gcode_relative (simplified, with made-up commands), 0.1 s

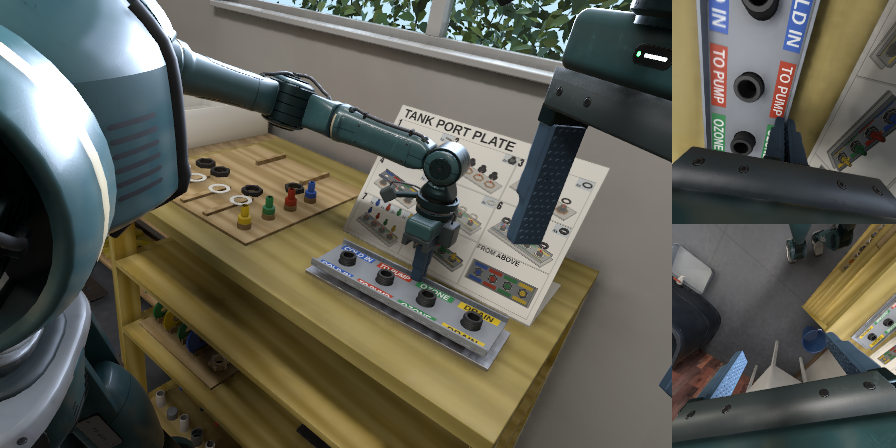R 383 -291 1226, 0 0 -100, 0 100 0, 110. L 547 185 902, 1 0 -100, 75 67 0, 3. Base. Camera 198 -449 1341, 24 85 -46, 97 -20 13

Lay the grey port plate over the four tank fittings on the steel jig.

T2 G91 G1 X0.5 Y0.0 Z-0.5 A0.0 B0.0 C0.0 S0.1
